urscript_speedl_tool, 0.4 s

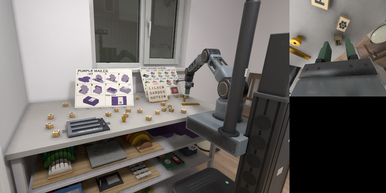R 400 325 1412, -1 100 0, 25 0 97, 41. Base. Camera 1119, 1 26 97, 100 -3 0

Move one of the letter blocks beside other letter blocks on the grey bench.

speedl(in_tool([-0.005, 0.003, 0.055, 0.00, 0.00, 0.01]), a=5)
rq_move(144)
set_base([0.000, 0.000, 0.000])
